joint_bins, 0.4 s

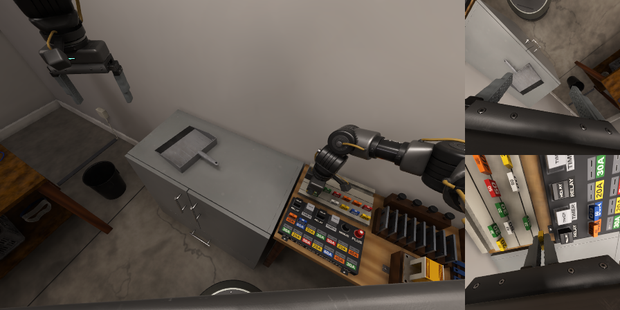R joints 61 42 -89 84 -69 -19 72, 494 -335 87, 0 0 -100, -83 55 0, 8. L joints 132 28 -129 93 -72 36 148, 552 288 507, 0 0 -100, 0 100 0, 110. Torso joints 917. Base. Camera 126 -4 806, 62 -3 -79, -5 -100 0

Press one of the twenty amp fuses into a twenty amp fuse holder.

114 148 124 190 126 103 167 0 128 128 128 128 128 128 128 255 128 128 128 128
